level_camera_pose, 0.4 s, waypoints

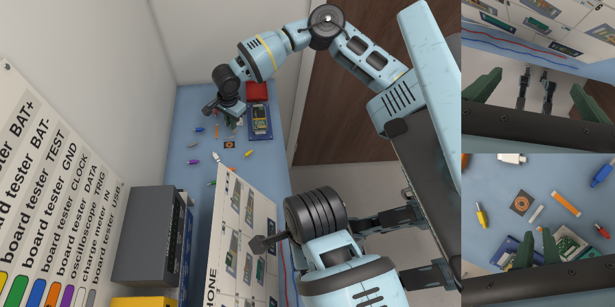R -63 731 606, -1 100 0, -77 -1 63, 15. L 87 579 132, 0 100 0, -5 0 100, 110. Base. Camera 796, -7 83 55, 100 9 0
R484683401499600500423499563015 L522645283500600500495500600110 B500500500

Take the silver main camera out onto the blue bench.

R502684403499600500484500599015
